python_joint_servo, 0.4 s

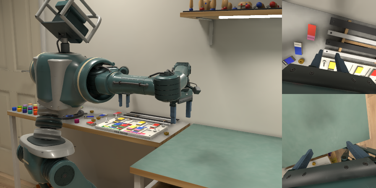R joints 105 84 -99 118 -86 94 -64, 361 -383 163, 1 0 -100, -99 -14 0, 110. L joints 78 38 -79 83 80 -92 60, 533 215 85, 0 0 -100, 28 -96 0, 40. Torso joints 360. Base. Camera -618 -1192 514, 66 72 -19, 74 -68 1
right.servo_j([1.826, 1.462, -1.720, 2.063, -1.504, 1.648, -1.112])
right.gripper.move(0.110)
left.servo_j([1.358, 0.670, -1.374, 1.444, 1.397, -1.608, 1.041])
left.gripper.move(0.040)
torso.move(0.360)
base.move(0.000, 0.000, 0.000)

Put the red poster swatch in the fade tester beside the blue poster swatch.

right.servo_j([1.825, 1.462, -1.720, 2.063, -1.505, 1.647, -1.112])
left.servo_j([1.350, 0.777, -1.395, 1.301, 1.416, -1.546, 0.790])
